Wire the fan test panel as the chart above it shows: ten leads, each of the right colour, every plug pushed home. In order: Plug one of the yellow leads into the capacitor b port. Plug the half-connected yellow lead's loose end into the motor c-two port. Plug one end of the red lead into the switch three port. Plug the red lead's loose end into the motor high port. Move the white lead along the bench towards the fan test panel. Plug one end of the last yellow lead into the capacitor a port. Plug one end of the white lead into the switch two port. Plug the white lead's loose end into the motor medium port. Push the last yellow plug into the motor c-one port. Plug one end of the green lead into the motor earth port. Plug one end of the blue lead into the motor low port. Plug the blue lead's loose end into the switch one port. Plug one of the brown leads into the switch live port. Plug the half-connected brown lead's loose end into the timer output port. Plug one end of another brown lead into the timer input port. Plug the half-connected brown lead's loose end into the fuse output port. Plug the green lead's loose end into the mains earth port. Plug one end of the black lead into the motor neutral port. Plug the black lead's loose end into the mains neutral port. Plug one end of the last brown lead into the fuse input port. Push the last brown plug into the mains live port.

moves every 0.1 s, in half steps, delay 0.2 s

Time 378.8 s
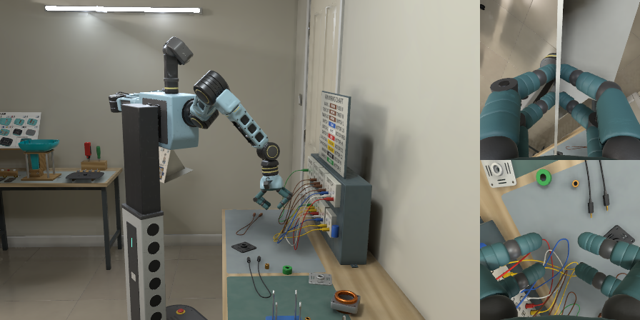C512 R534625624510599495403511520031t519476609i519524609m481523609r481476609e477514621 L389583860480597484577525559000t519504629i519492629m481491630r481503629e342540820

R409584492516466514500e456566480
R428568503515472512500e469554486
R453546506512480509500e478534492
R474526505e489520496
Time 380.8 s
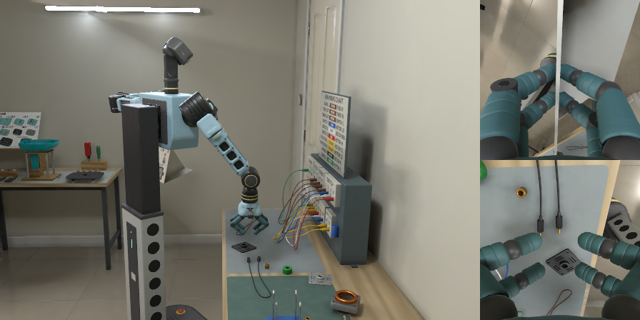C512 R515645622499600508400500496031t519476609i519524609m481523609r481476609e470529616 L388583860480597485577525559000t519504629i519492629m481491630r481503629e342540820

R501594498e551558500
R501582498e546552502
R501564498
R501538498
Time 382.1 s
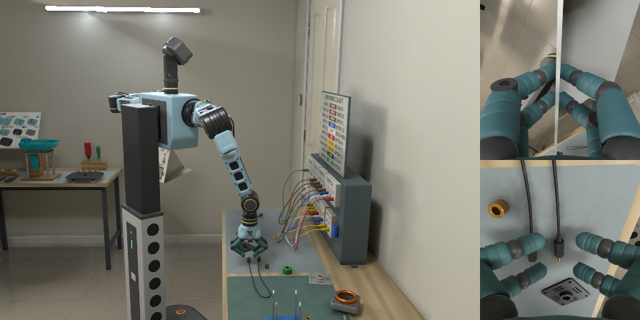C512 R515667622499600509400500496023t519481609i519520609m481520609r481480609e494540620 L388583860480597485577525559000t519504629i519492629m481491630r481503629e342540819

R498538493t500503498i500494497m500495497r500506497
R498530493496500499500t500501499i500498499m500498499r500502499
R500520496t500504499i500495498m500495498r500505498
Rt500503502i500497502m500497502r500503502
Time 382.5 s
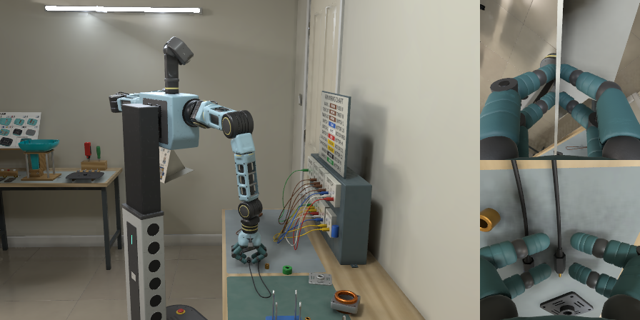C512 R515673622499600509400500496015t519484608i519516608m481515608r481485608e506544626 L389583860480597485577525559000t519504629i519492629m481491630r481503629e342540819

Rt500504502i500497502m500497502r500503502
Rt500504501i500497502m500497502r500503502
R498502499t500504501i500496501m500496501r500499501
Rt500505500i500495500m500501500r500499500
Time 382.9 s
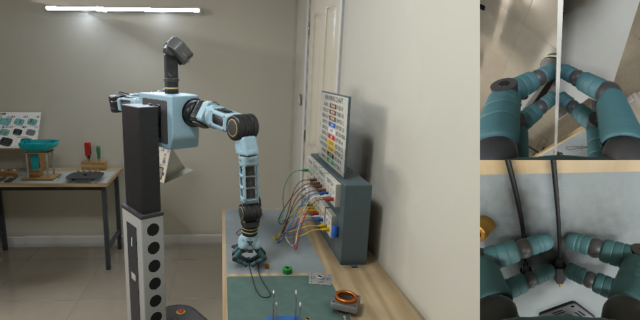C512 R515675621500600507400500496007t519488609i519512608m481512609r481488609e508545628 L389583861480597485577525559000t519504629i519492629m481491630r481503629e342540819

Rt500505501
Rt500505501i500496501
Rt500505500i500496500
Rt500501500i500499500
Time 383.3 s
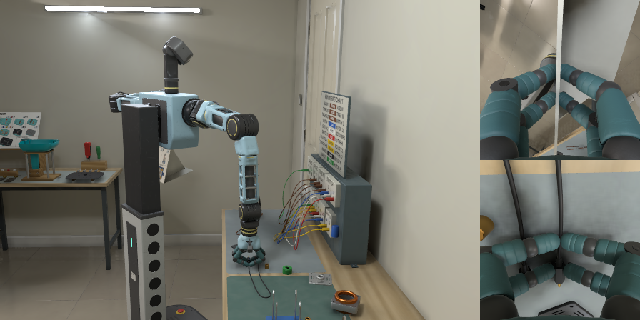C512 R515675621500600507400500495000t519494609i519508609m481512609r481487609e508545628 L388583861480597484577525559000t519504629i519492629m481491630r481503629e342540819

Rt500502498i500496498m500495498r500504498
Ri500496497m500495497r500505497
hold
Rt500503499 Lt500481489r500467474
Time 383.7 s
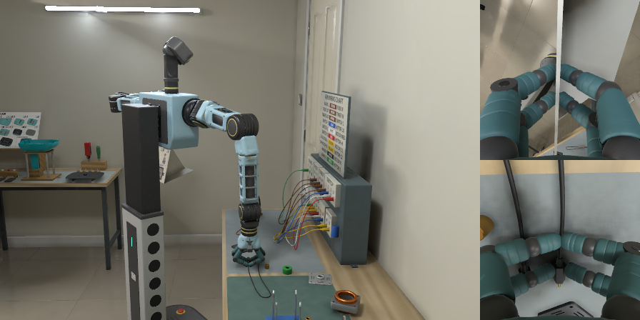C512 R515675621500600506400500495000t519494609i519508609m481511609r481488609e508545628 L388583861480597484577525559000t519504629i519492629m481491630r481503629e342540819

hold
hold
R502488501
R500474500
R500450500
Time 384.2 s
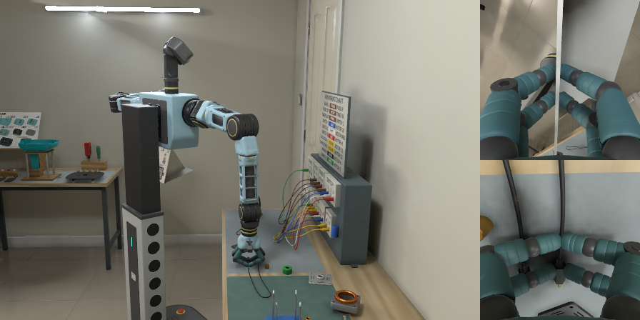C512 R515675621500600507400500495000t519494609i519508609m481511608r481488608e508545628 L389583861480597485577525559000t519504629i519492629m481491630r481503629e342540819

R501432498
R503426499
R504432500
R506452502
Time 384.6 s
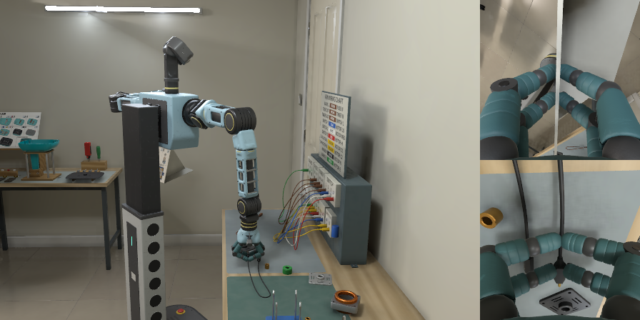C512 R515666621500600507400500496000t519494609i519508609m481510608r481489608e505536626 L389583860480597485577525559000t519504629i519492629m481491630r481503629e342540819

R504474501
hold
hold
Rr500503499
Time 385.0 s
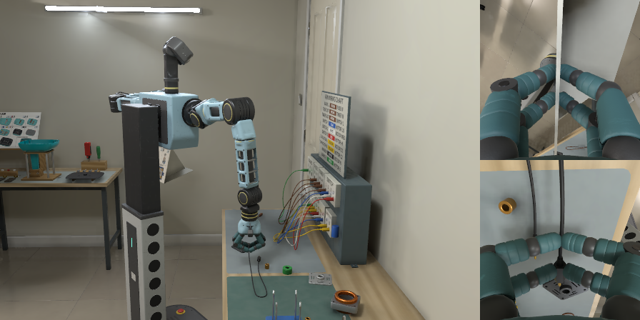C512 R515660621500600507400500496000t519494609i519508609m481510608r481489608e504530626 L389583860480597485577525559000t519504629i519492629m481491630r481503629e342540819

hold
hold
hold
R498500499
